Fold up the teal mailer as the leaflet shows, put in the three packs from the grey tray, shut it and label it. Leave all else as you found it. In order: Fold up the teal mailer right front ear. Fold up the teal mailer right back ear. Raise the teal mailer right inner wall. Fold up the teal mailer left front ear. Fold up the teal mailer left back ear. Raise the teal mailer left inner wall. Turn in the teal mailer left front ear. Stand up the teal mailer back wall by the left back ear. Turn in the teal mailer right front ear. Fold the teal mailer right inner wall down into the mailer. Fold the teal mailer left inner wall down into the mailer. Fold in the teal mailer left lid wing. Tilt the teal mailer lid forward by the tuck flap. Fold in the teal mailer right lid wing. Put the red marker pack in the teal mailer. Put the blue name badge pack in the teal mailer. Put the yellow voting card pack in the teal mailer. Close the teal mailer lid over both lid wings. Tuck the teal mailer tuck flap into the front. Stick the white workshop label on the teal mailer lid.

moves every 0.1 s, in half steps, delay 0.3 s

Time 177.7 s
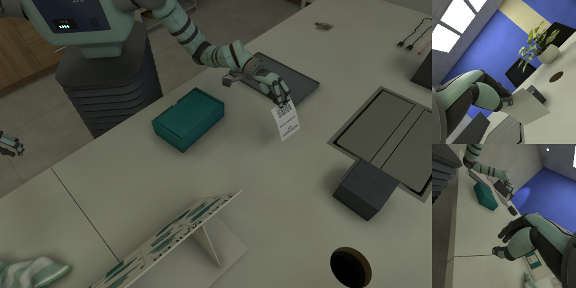C552 R353647368534594503594465507019t512524605i518555605m503555605e283632423 L538636396547573450450568553000t512466604i519459605m503455604e480654490

hold
L498496500
L498496496 B500500501
L495498494500502500500 B500500503
L493498493 B500500505
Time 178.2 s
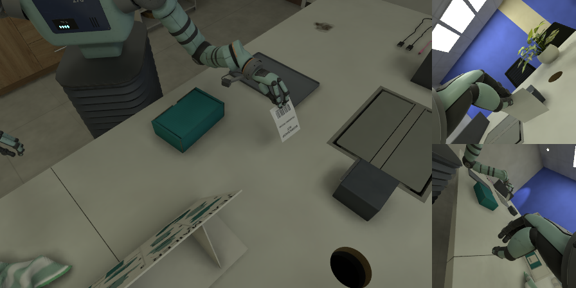C552 R353647368534594503594465507019t512524605i518555605m503555605e283632423 L538636395546573450450568553000t513466604i519459605m504456604e480654490

L493496491500502500500 B499500505
L491496489 B499500506
L489496485500504500500 B500500507
L488496481 B500500509
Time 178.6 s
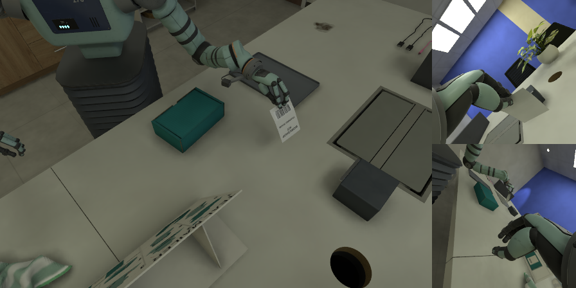C552 R354647367534594503594465508019t512524605i518555605m503555605e283632422 L538636395546573450450568553000t513466604i519459605m504456604e480654489

L488498479500504500500 B499500510
L486498479500504500500 B499499510
L484496477498506500500 B499499511
L482496473498506500500 B499500513
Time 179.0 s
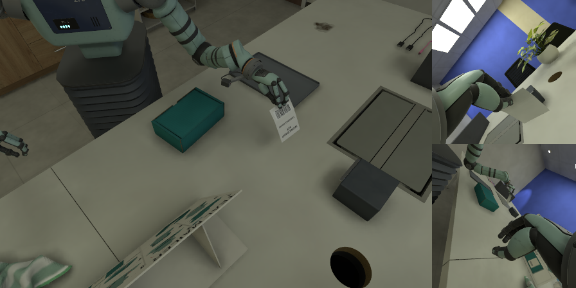C552 R357647367534594504593465510019t512524605i518555605m503555605e285632420 L538636395547573450450568554000t513466604i519459605m504456604e480655489

L481496469500506500500 B499500514
L481498468500506500500 B499500514
L481498468500506500500t503488496m500505497 B499500515
L479496466500506500500 B499500516
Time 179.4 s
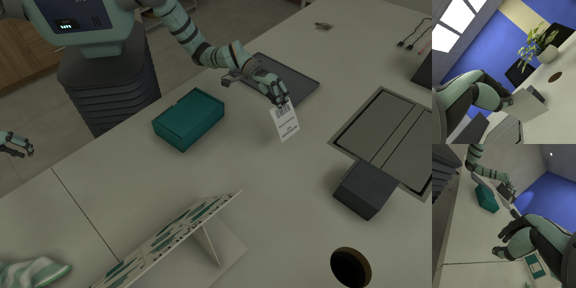C552 R361647367534594505593465513019t512524605i518555605m503555605e288632417 L538636395546573450450568553000t513466604i519459605m504456604e480655489

L477494464500508500500 B499499517
L475496462500508500500 B499499518
L474496460500508500500 B498500519
L474498458500508500500 B498500520
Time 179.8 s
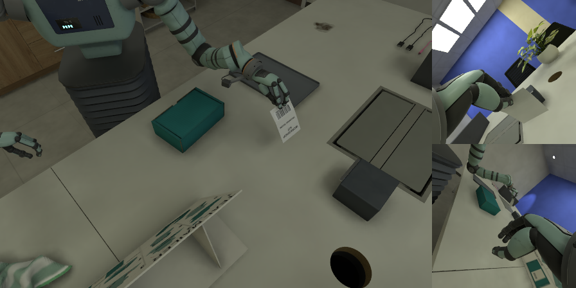C552 R368647366534594507592466518019t512524605i518555605m503555605e291632413 L538636395546573450450568553000t513466604i519459605m503456604e480655488

L474496458498508500500 B499499520
L472498454500508500500e504496472 B499499521
L472496452500510500500e506496471 B498500521
L472496452500510500500e501498468 B498500522
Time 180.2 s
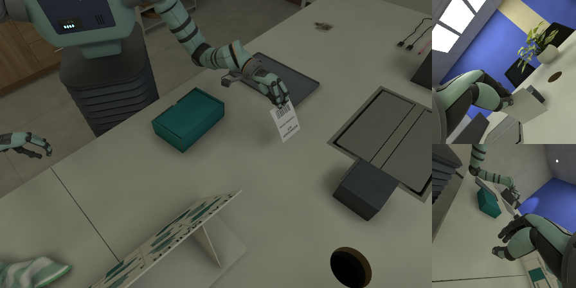C552 R375647366533594509591466523019t512524605i518555605m503555605e296632408 L538636395546573450450568554000t513466604i519459605m503456604e480656488

L470498452500510500500e499498466 B499499523
L470496452498510500500e497496466 B499499523
L469496448498510500500e497496464 B498500523
L467496449500510500500e499496464 B498500523
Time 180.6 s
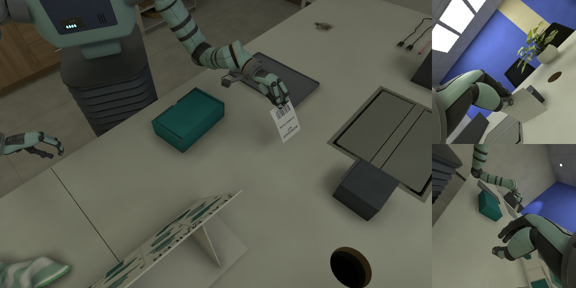C552 R383647366533594511589466529019t512524605i518555605m503555605e302632403 L538636395546573450450568554000t513466604i519459605m503456604e480655489

L468496451500510500500e499496464 B498499524
L467496449500510500500e499494464 B498499524
L467496447500510500500e497492464 B498500524
L467496447500510500500e497492464 B499500525
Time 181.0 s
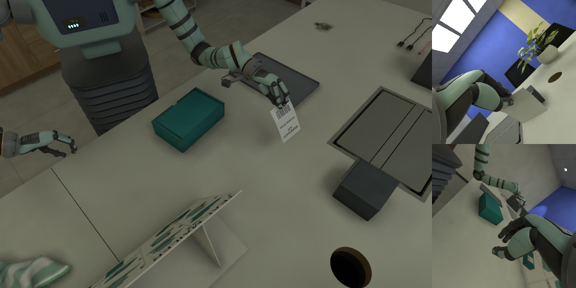C552 R391647367532594513587466536019t512524605i518555605m503555605e308632398 L538636395546573450450568554000t513466604i519459605m503456604e479654489

L467496447498510500500e497492464 B499499525
L467498447498510500500e497494464 B498499524
L467496447500510500500e499492464 B498499524
L467494449500510500500 B498500525
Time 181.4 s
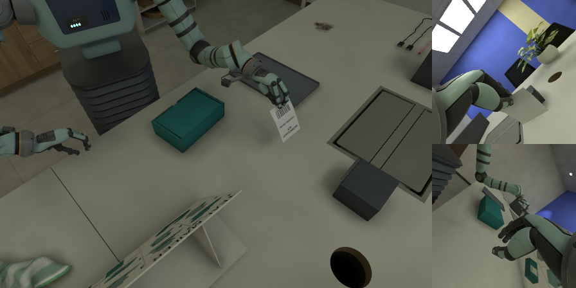C552 R401647369531594516584465542019t512524605i518555605m503555605e315631393 L538636395546573450450568554000t513466604i519459605m503456604e478653489

L467496449500510500500 B498500525
L469498448500510500500 B498499524
L469496448500510500500 B498499523
L467496449500510500500 B499500523
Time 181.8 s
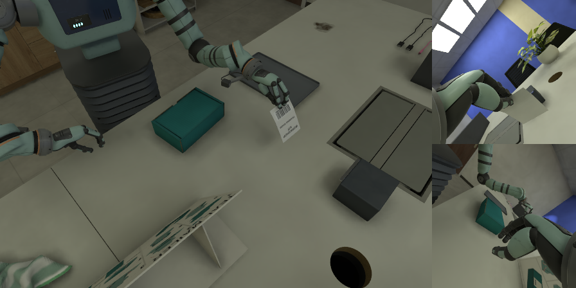C552 R409647371529594518580465549019t512524605i518555605m503555605e322632389 L538636395547573450450568553000t513466604i519459605m503456604e477651490

L468496451500510500500 B499500523
L472498452498510500500 B498499523
L470496452498510500500 B498499523
L468494455500508500500 B499500522
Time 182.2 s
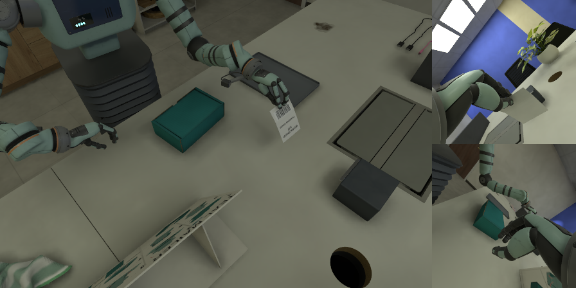C552 R418647374528594520577465554019t512524605i518555605m503555605e330632385 L538636395547573450450568554000t513466604i519459605m503456604e476649490

L472496454500508500500 B499500521
L474500454500510500500 B498499520
L474496458500508500500 B498499520
L472494460500508500500 B499500519
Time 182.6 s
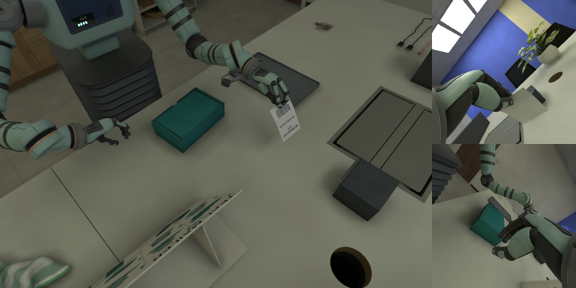C552 R425647378527594522573465559019t512524605i518555605m503555605e337632383 L538636395547573450450568553000t513466604i519459605m503456604e475647491

L474496460500508500500 B499500519
L479498464500508500500 B498500518
L479496466498508500500 B499499517
L477494466498506500500 B499499516
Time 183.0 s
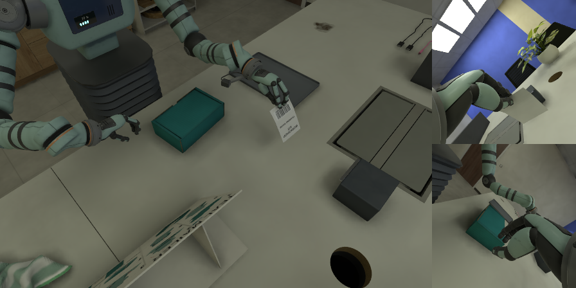C552 R432647381525594524569465564019t512524605i518555605m503555605e343632381 L538636395547573450450568554000t513466604i519459605m503456604e474644491

L479496468500506500500 B499500515
L481498471500506500500 B499500514
L484496473500506500500 B499500513
L484496475 B499500513
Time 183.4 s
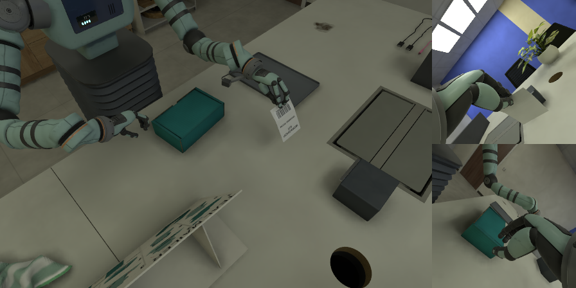C552 R437647384524594525565465567019t512524605i518555605m503555605e348632379 L538636395547573450450568553000t513466604i519459605m503456604e473642492

L484496477500504500500 B499500512
L486496479500504500500 B499499510
L486496481500504500500 B499499509
L489496485498504500500 B500500508
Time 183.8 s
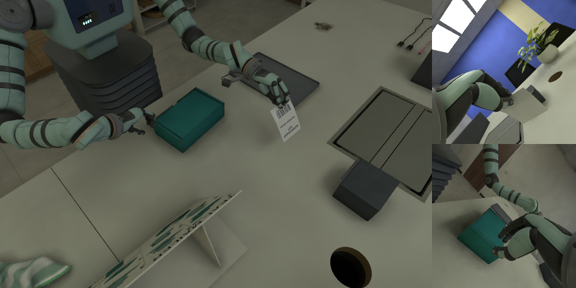C552 R442647387523594526563465570019t512524605i518555605m503555605e353632378 L539636396547573450450568553000t513466604i519459605m503456604e472640492

L491496487498504500500 B500500507
L493498491 B499500506
L493498493500502500500 B499500505
L494496497 B500500504
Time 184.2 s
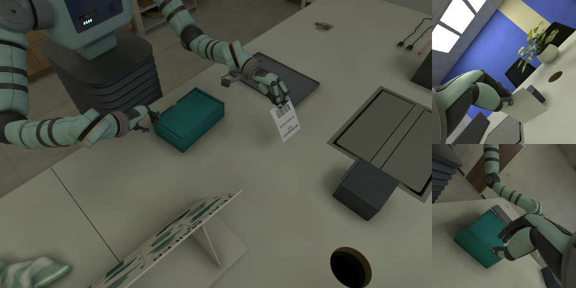C552 R444647389522594527561465572019t512524605i518555605m503555605e355632378 L538636395547573450450569553000t513466604i519459605m503456604e471639492

L496496498
L498496498e508492499
Le508494501
hold
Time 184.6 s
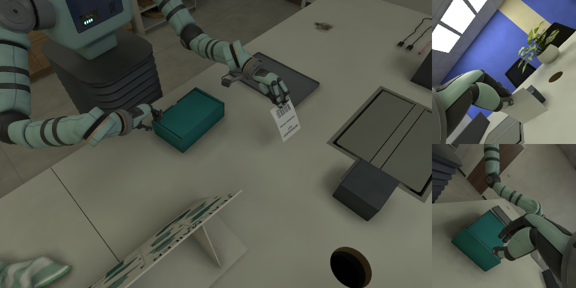C552 R445647390522594527560465572019t512524605i518555605m503555605e356632378 L538636396547573450450568553000t513466604i519459605m503456604e471639492

hold
hold
hold
L486496505498500500500e501504506
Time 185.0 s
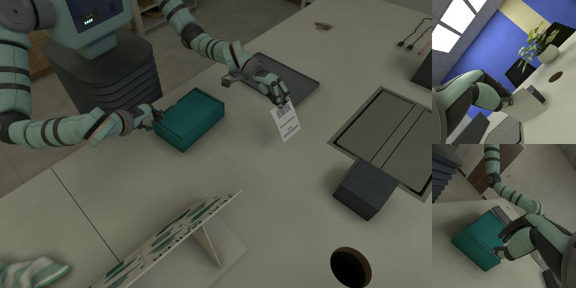C552 R446647390522594527560465572019t512524605i518555605m503555605e356632378 L538636395547573450450568553000t513466604i519459605m503456604e472638492

L469496509496500498500e495514516
L443496513494500499500e488526527
L419494515490500499500e481534534
L403496516488500497500e475538536
L395496519486500497500e473536538
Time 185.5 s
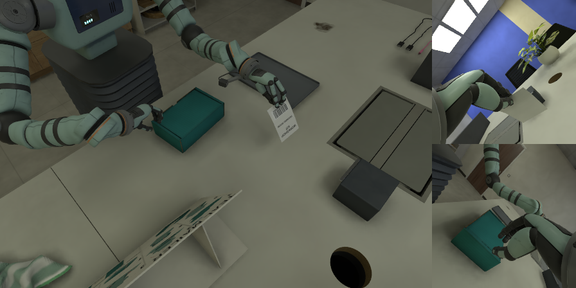C552 R446647390522594527560465572019t512524605i518555605m503555605e356631378 L533636396547572449451570552000t513466604i519459605m503456604e470642496

L393496519486498497500e475530536
L393496519486498497500e479524532
L393498521488500497500e482520530
L394498525488500497500e486518529
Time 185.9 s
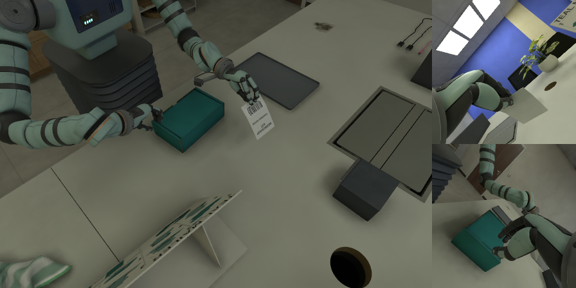C552 R445647390522594527560465572019t512524605i518555605m503555605e356631378 L512635400549566442452575545000t513466604i519459605m503456604e464650505

L394502531489498493500e486516527
L397506539493494487500e470522527
L400508547494492482500m501506497e450528528
L404512552494490480500e445528533
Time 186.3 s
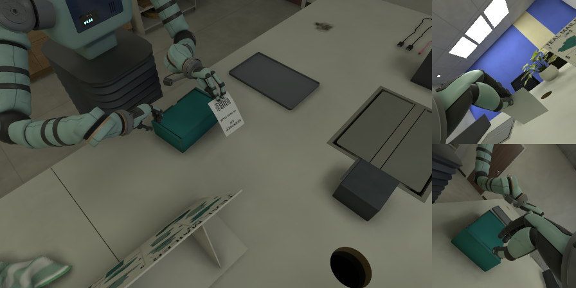C552 R445647390522594527560465572019t512524605i518555605m503555605e357632378 L492635404551559437453580537000t513466604i519459605m503456604e461654510

L412514552496490480500e449522533
L426516545499492484500e456516530
L452522530499494488500e472510523
L475524518499496492500e487506515
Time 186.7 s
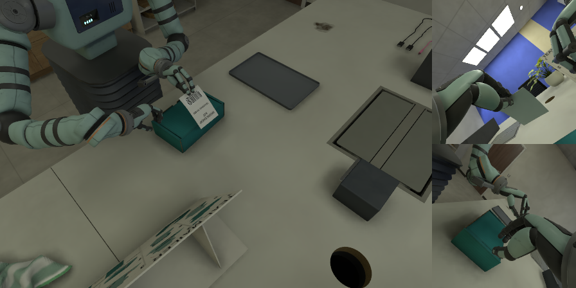C552 R445647390522594527560465572019t512524605i518555605m503555605e357632378 L470637413561549438461587531000t513466604i519459605m504457604e452659517

L491516509
hold
hold
hold
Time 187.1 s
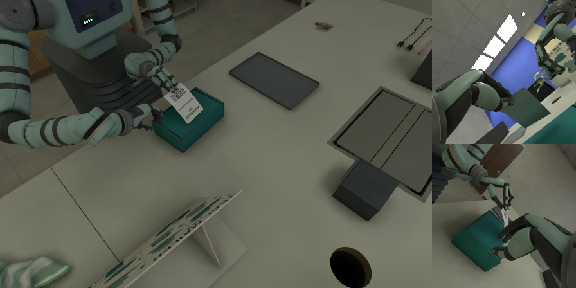C552 R445647390522594527560465572019t512524605i518555605m503555605e357632378 L458642420568542440468591528000t513466604i519459605m505457604e445662522

hold
hold
L502498504
hold
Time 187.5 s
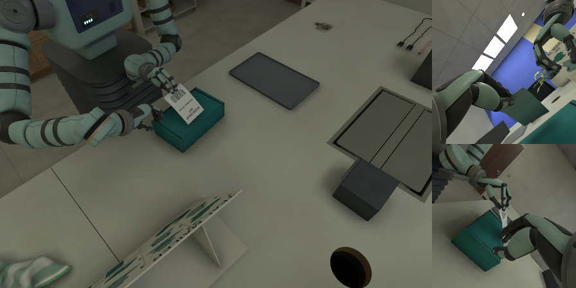C552 R445647390522594527560465572019t512524605i518555605m503555605e357632378 L458642420568543441468590528000t513466604i519459605m505457604e445662522

hold
hold
R507498507 L504506502500506500500
R515500515 L508516501500510500500
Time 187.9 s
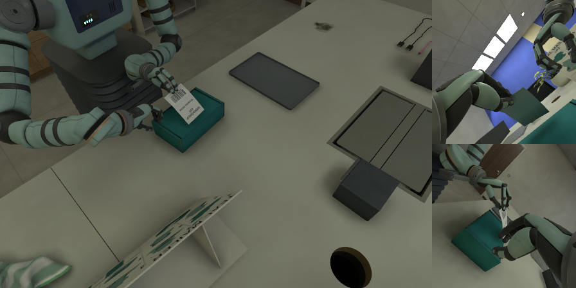C552 R446647390522594527560465572019t512524605i518555605m503555605e357632378 L459642421568543441468590528000t513466604i519459605m505457604e445662523

R528502524 L504522502498508500500
R543502532500502500500 L498526504
R554504542 L493530509t504487495m499504497
R562508549498502500500 L489530511
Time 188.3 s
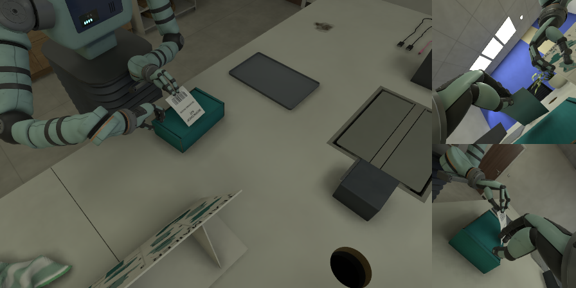C552 R449647392522594527560465572019t512524605i518555605m503555605e360632378 L460645420565542437470591529000t513466604i519459605m505457604e448661525

R567508550 L489530511
R567508550500504498500 L491530511
R560510549 L495524508
R552514542 L496518504
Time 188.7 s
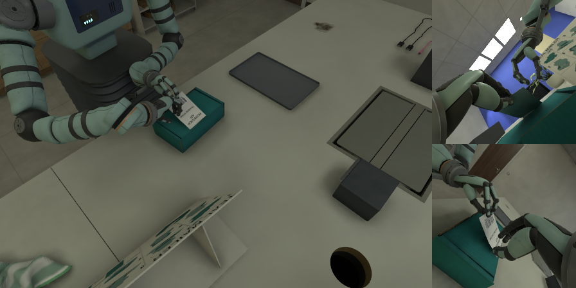C552 R463650402521594526561466572019t512524605i518555605m503555605e372634382 L458653422565542437470591529000t514466604i519459605m503457603e446662527

R532522525498502500500 L496510502
R511528511 L498506502
R500526502
R498520500
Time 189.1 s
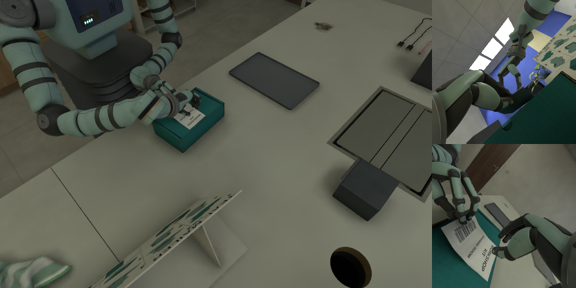C552 R474654410522594526562466571019t512524605i518555605m503555605e381635387 L457657423565542437470591529000t514466604i519459605m503457603e445662529

R498516502
R498514502
R498512502
R500516502t500498500 Lt502490497i498508497m501502499
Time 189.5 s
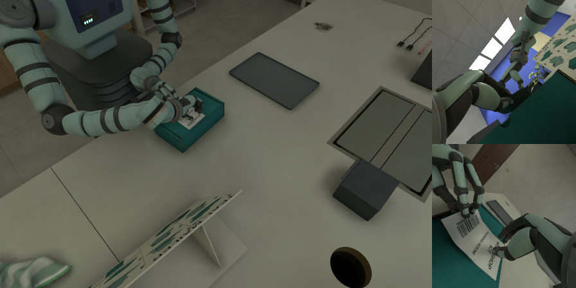C552 R474659410522594526562466571018t513524605i518555605m503555605e381638389 L457658423565542437470591529000t514466604i519459605m503457603e445662529

Lt500497499i499503499m500501500
Rt500494501 Lt500501500i500499500m500499500
Rt500492502 Lt500501500m499498500
Rt499491503 Lt500502500i500498501m500497500
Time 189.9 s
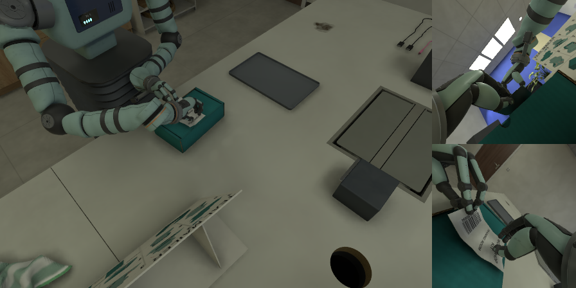C552 R474660410522594525562466571014t513529603i518555605m503555605e381638390 L457658423565542437470591529000t514467605i518458605m504458603e445662529

Rt499489503 Lt500502499i500497501m500497500
Rt498488503 Lt500505500i500491501m500494501
Rt498486503 Lt499508500i500487501m500492502
Rt498485503 Lt499508500i500488500m500494502
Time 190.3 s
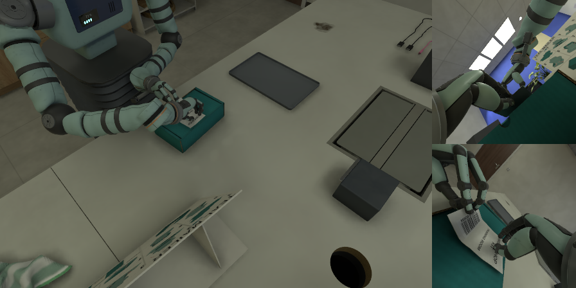C552 R474660410522594525562466571013t514530603i518555605m503555605e381638390 L457658423565542437470591529001t514469605i518458606m503455603e445662529

Rt498484503 Lt499506499
Rt498483503 Lt498504500i500498499
Rt498482503 Li500501499
Rt498481503 Lt498502500
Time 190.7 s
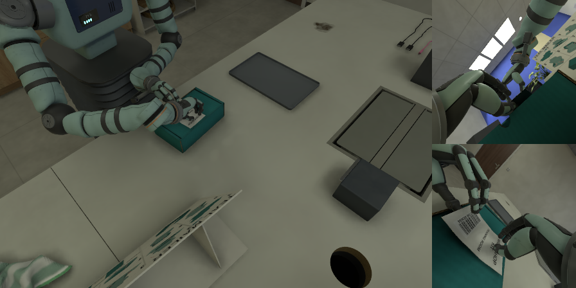C552 R474660410522594525562466571013t514529603i518555605m503555605e381638390 L457658423565542437470591529018t514477604i518446606m503448605e445662529

Rt497480503 Lm500499501
Rt497480503 Lt498501500
Rt497479503 Lt498501500
Rt497478502
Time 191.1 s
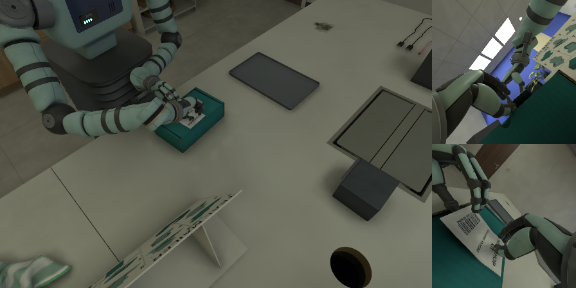C552 R474660410522594526562466571014t514528604i518555605m503555605e381638390 L457658423565542437470591529018t513478604i518447605m503447605e445662529

L498498502t498500500
Rt497477501 L493498507e502500502
Rt497477501 L487496513e499500508
Rt497477501 L483496515t500497501e493502511
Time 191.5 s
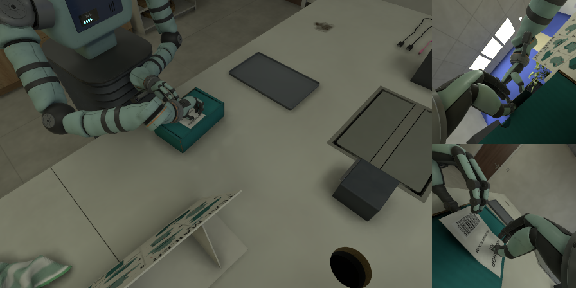C552 R474660410522594525562466571016t513527604i518555605m503555605e381638390 L457658423565542437470591529018t512478604i518447605m503447606e445662529

Rt497477501 L479496518t501501500i500496500m500496499e491502515
Rt497477501 L484490523t501507500i500490500m500490500
R498514498t497476501 L495482533t501512500i500487500m500487500
R498502498 L508470547
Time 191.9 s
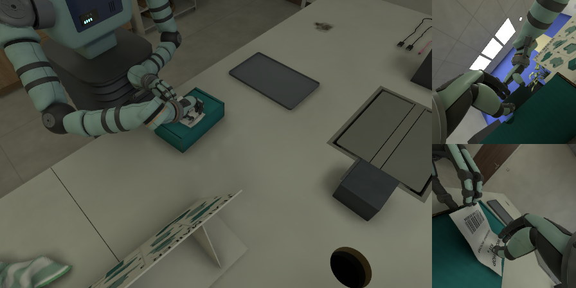C552 R474660411522594525562466571017t513526604i518555605m503555605e381638390 L453657427565542437470591529018t512477605i518446605m503446605e443663531

R496490498t497475501 L519460563
R494482503 L524454568
R491480507t499486499e494502501 L522454564e525484558
R481480514t500501500 L514464549e522484540
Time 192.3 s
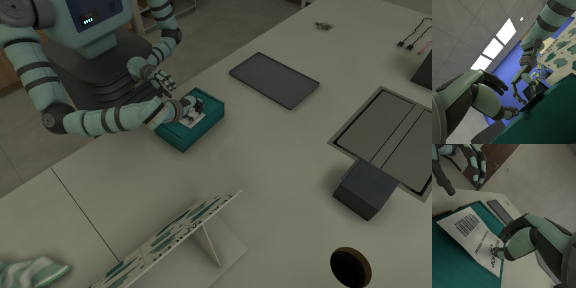C552 R474658410522594525562466571027t512516606i518555605m503555605e381637389 L455652437565543437469590530041t513488605i518434605m503434605e445662541

R474486520t502516500 L509478531
R472496523t502519500 L503488516
R476506522t502515499
R485512513t501508499
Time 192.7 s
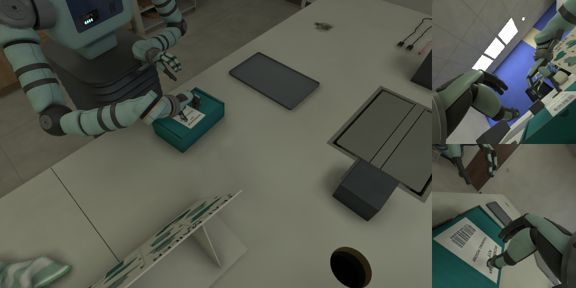C552 R471655413522594525562466571034t511508606i518555605m503555605e378638388 L458644448565542437469591529043t513488605i518433605m503433605e450659552

R493518507
R496518504
R498514502
R498510500t500501500
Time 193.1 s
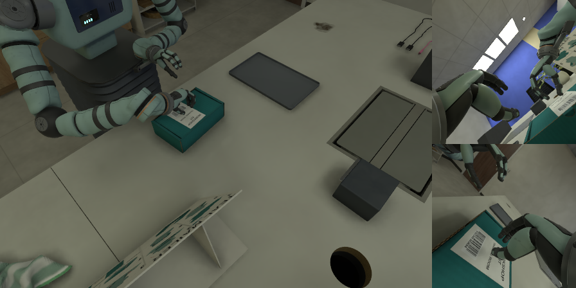C552 R467658416522594525562466571020t513522605i518555605m503555605e375641390 L459644448565542437470591529043t513488605i518433605m503433605e450659552

R498510502
R500510502
R502508504t500498501
R502496504t500495501
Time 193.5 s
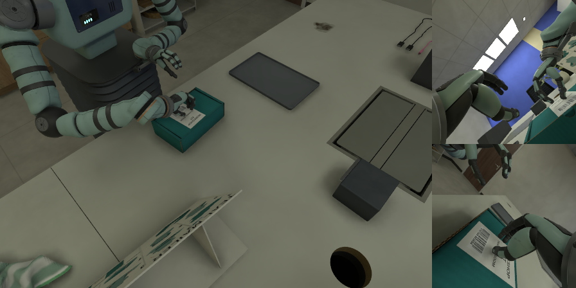C552 R467660416522594525562466571017t513525604i518555605m503555605e374641390 L458644448565542437470591529043t513488605i518433605m503433605e450658552

R500486504
R494476505t499494501
R489472509t500499500
R481478516
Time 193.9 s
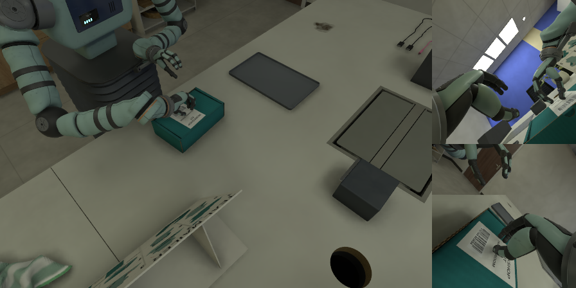C552 R467659416522594525562466571018t513524604i518555605m503555605e375641390 L459644448565542437469591529043t513488605i518433605m503433605e450659552

R476486522
R474498524t500501500
R474506520
R481514514
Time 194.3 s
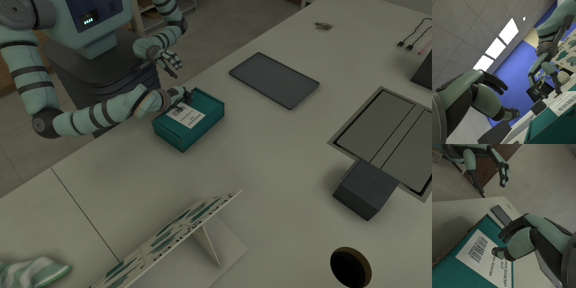C552 R464655419522594525562466571020t513523605i518555605m503555605e372641389 L458644448565542437470591529043t513488605i518433605m503433605e450659552

R493518509e493516515
R496516504
R498514502
R500510502
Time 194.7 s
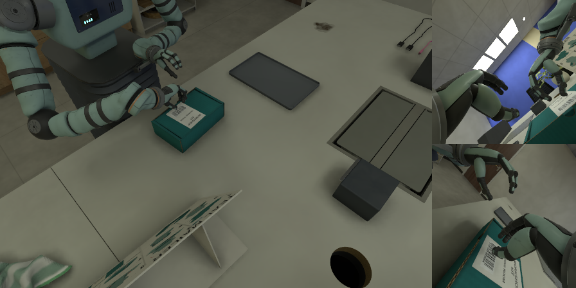C552 R460658422522594525562466571019t513523605i518555605m503555605e368644390 L458644448565542437470591529043t513488605i518433605m503433605e450659552

R498508500
hold
R500504502
R502494504t500497501
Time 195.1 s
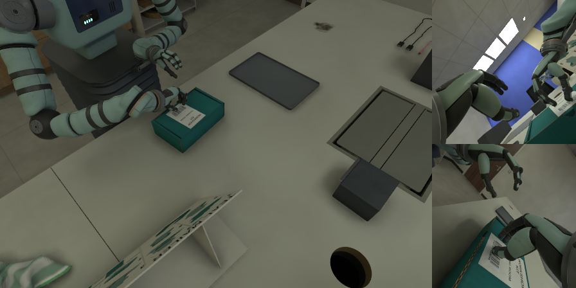C552 R460660422522594525562466571017t513525604i518555605m503555605e368644391 L458644448565542437470591529043t513488605i518433605m503433605e450659552

R500482504t500496501
R498464500
R493450493t500497500i500503501m500503500
R475450466t500492500i500509501m500508500
